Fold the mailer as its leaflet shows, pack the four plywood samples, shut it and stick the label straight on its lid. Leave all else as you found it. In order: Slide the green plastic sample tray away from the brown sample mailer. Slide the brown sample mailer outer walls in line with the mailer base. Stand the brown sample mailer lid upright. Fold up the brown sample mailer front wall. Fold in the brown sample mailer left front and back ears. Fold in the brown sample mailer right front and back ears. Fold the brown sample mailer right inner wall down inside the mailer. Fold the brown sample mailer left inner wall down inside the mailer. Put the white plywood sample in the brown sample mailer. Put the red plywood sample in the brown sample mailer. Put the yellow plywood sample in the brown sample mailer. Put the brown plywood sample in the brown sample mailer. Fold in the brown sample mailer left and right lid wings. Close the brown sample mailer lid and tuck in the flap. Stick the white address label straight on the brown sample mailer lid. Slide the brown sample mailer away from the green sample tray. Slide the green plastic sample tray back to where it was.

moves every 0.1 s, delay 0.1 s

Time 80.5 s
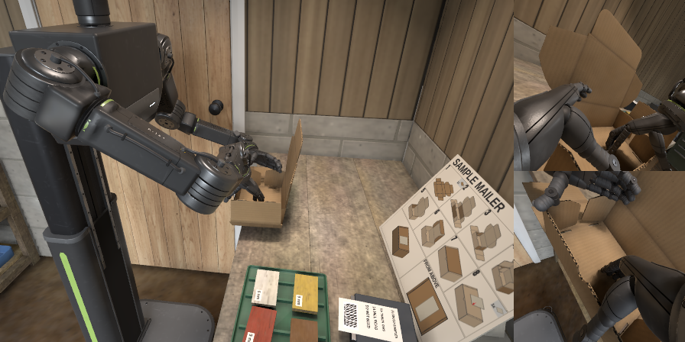C529 R490646468465594504588531536080t513484600i517593603m503596602r490596598l477593582e477578385 L503630493485527405404520521080t513531589i518390590m503389591r490389588l474394568e422594533

L501502499501500499500
Lt499500500l500501502
Ll500502503
Rm499515495 Lt498500500l500502503
Rt500499500i500499500m499509499l500498501 Ll500502503
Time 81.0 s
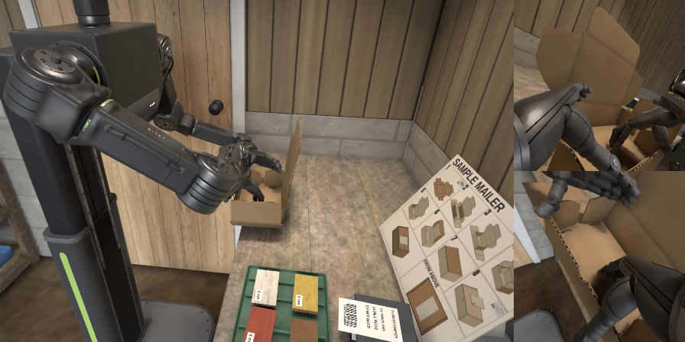C529 R490646468465594504588531536080t513484600i517593603m503596602r490596598l477593582e477578385 L503631493487531406405523521080t514531589i518390590m503389591r490389588l474393567e421595532

R494501499i500489503m500495503r500494504l500494505 L500502499t498500500
R486494500499499501500i500485502m500488503r500490504l500490506 L499504499t498500500
R480482497499496491500m500486503r500489503l500491506 L498504499
R479468492499491478500m500487502r500489501 L496504499499500500500t496499500
R478462482500487469500t500501500r500495500l500497502 Ll499501501
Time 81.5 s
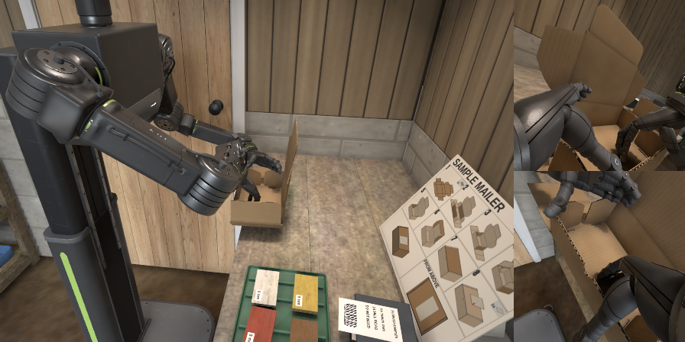C529 R487644468468595503588529537080t513483600i517577606m503587605r490587602l476584588e477578384 L503632493487531406405523521080t516532589i518390590m503389591r490389588l475395570e421595532

R475464474503485468500m500495500r500496500 Lt494499501
R470472462507484471500m500496500r500496500l500497501e498491455
R465480451510484476500t500504502i500497501m500500499l500497501e490493441 Lt493499501
R462487444512483480500t500521505i500488501m500496500e472501426 Lt491499500
R462491441513484482500t500503502i501500500m500498500e451508414
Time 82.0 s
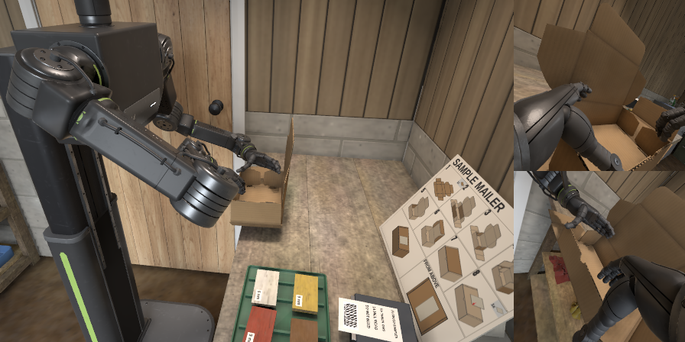C529 R478630455511599508582486556080t513484600i517577605m503578605r490578602l477579590e478575368 L502632493487531406405523521080t516531589i518390590m503389591r490389588l475395570e420595531

R468498438512486484500t500503501e439503413 Lt490499500
R475506436511490487500t500502501e430494417
R484512437509492489500t500509501e431484428 Lt490499500
R491515441508493491500e439478443 Lt489499500
R507512458506494494500t500505500i499500500 Ll498500500
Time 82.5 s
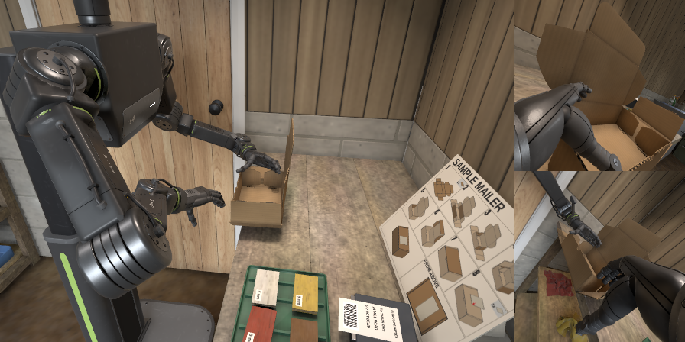C529 R467630429529591530564459565068t513496604i518576605m503576605r490577602l476578590e455574331 L502632493487531406405523521080t515531589i518390590m503389591r490389588l475395570e420595531

R525507478504494496500t500509501i499495501m500497500
R540502496502495498500t500501500i499500500m500501500l501499501 Lt489498500
R543500503502496498500i500501500m500501500
R532499504e515496505
Rl500501500 Lt489498501
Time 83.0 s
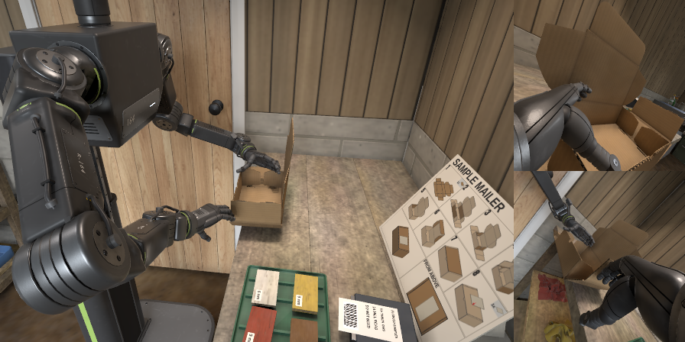C529 R477633420532587538555450567060t513503605i517575605m503576605r490577602l477578591e449568323 L502632493487531406405522521080t514532588i518390590m503389591r490389588l474395570e420595532

R505499501 Lt488498501
hold
hold
Lt488499500
hold
R501500501
